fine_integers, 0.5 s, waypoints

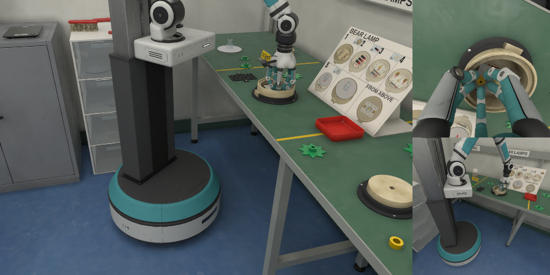R 539 118 850, 0 0 -100, -27 96 0, 25, tips 0 -20 146, 19 -6 147, 12 17 146, -12 16 146, -20 -6 146. Base. Camera 1034 -1137 1387, -48 71 -51, 82 57 2
53909,11849,85035,-4246,31104,62,2460,0,-2025,14626,1912,-571,14666,1185,1665,14626,-1218,1613,14649,-1993,-621,14575,0,0,0

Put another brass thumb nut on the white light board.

53941,11882,85627,-4241,31126,71,1945,0,-1772,14535,1410,-470,14466,885,1265,14425,-912,1203,14447,-1730,-510,14494,5,-8,0
